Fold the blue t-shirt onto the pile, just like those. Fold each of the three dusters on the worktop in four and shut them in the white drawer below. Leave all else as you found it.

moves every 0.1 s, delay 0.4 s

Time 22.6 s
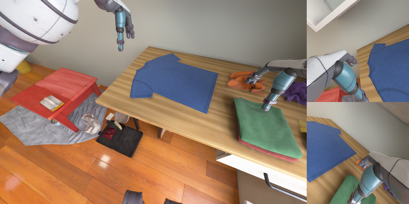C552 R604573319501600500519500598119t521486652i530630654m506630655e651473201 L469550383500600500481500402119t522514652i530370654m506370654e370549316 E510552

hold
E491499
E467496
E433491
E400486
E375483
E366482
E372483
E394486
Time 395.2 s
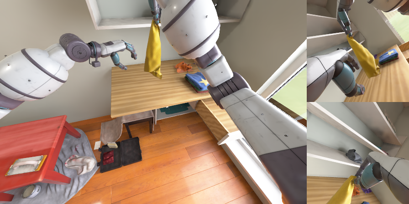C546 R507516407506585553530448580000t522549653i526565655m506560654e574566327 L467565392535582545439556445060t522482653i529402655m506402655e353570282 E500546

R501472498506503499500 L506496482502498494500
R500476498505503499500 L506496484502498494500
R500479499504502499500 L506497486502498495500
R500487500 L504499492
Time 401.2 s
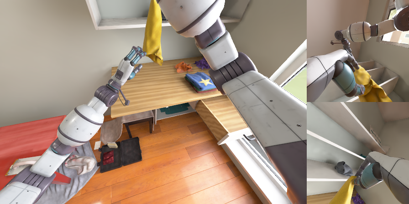C546 R508491406514575565535435568000t522549653i526565655m506559654e570549331 L486558380555492583477594524060t522482653i529402655m506402655e381627262 E500546

L512502503511489488500
L512501503510489489500
L512501502508489490500
L511501502507489490500
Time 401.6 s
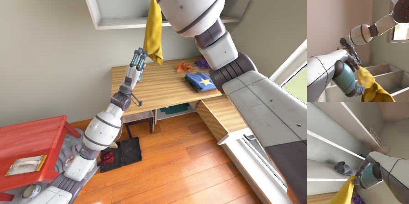C546 R508491406514575565535435568000t522549653i526565655m506559654e570549331 L490557381541467585490591540060t522482653i529402655m506402655e406642259 E500546

L510500502507489490500
L509500502506489491500
L509499502505490493500e534499504
L507500502504492494500e520497507
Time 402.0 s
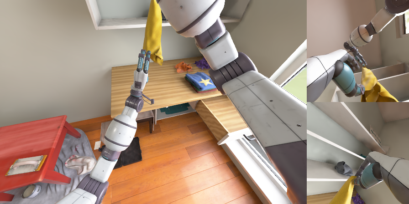C546 R508491406514575565535435568000t522549653i526565655m506559654e569549331 L494557382521451585497586551060t522482653i529402655m506402655e432649257 E500546

L504499501503495496500e509498506
hold
R500500500 L500500500
hold
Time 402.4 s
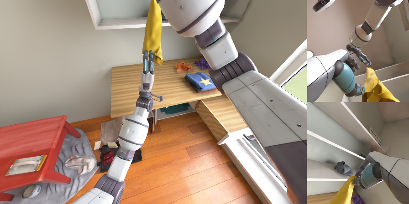C546 R508491406514575565535435568000t522549653i526565655m506559654e569549331 L496556383503442582499582558060t522482653i529402655m506402655e450650257 E500546

hold
hold
hold
hold
L504498502499500497500t500497501i500503500m500503500e507498502
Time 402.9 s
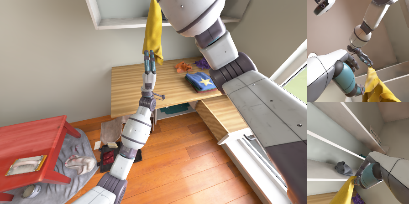C546 R508491406514575565535435568000t522549653i526565655m506559654e569549331 L497556383499441581499581559060t522482653i529402655m506402655e453649258 E500546

L509497504499499495500t500494501i500505500m500505500e513497505
L513496506499499493500t500494500i500505500m500505500e517495508
L514497507499499491500t500495500i500506500m500505500e518494510
L516496508499498490500t500494499i500505499m500503499e520492512
L517496508498498490500t499500500i500502500m500501500e521492512
L517495508498498489500t500498500i500502500m500501500e521491513
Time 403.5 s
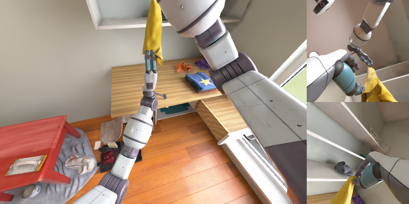C546 R508491406514575565535435568000t522549653i526565655m506559654e570549331 L499555384497442581502581558055t522479654i529404655m506404655e455649259 E500546

L516496507498499489500t500501500i500499500e520490513
L516495508498499490500e518489514
L515496507498498491500e516489514
L513496506499498492500e515490513
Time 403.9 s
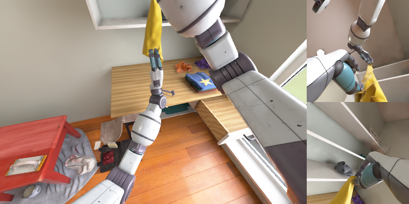C546 R508491406514575565535435568000t522549653i526565655m506559654e570549331 L504554387487444582512581557043t522473653i529410654m506409654e463646264 E500546

L510498505499499493500e513492510
L506498504e508495505
Le504498501
hold
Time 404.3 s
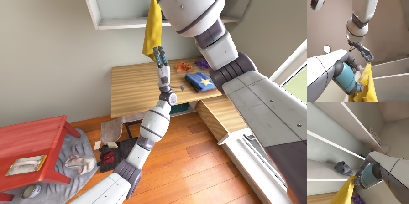C546 R508491406514575565535435568000t522549653i526565655m506559654e570549331 L510552390478449583523580556044t522474653i529410654m506410654e470641270 E500546

hold
L499499504e496498505
L498499508500500499500e492495511
L496498512e490493515
